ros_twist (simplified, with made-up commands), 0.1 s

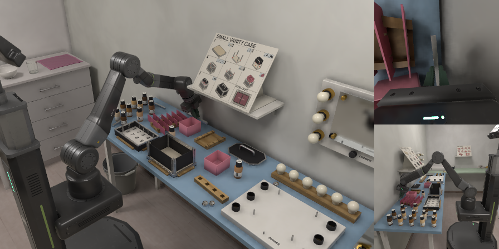R 749 -4 38, 34 -10 -93, 94 -1 34, 10. Base. Camera -387 -1127 908, 60 63 -50, 73 -69 0

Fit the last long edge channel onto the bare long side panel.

twist: {linear: {x: -0.065, y: -0.009, z: 0.189}, angular: {x: 0.00, y: 0.00, z: 0.00}}
gripper: {position: 0.000}
cmd_vel: {linear: {x: 0.000, y: 0.000}, angular: {z: 0.00}}
